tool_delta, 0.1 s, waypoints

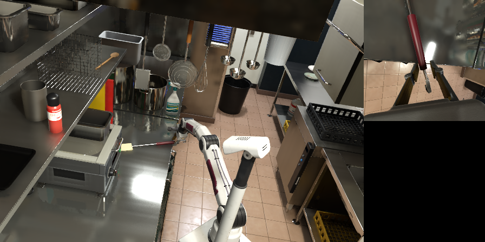R 138 1316 1768, -19 88 42, -28 -46 84, 37. Camera 1342, 8 54 84, 99 -14 0

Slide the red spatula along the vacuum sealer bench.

R500500501500500500463
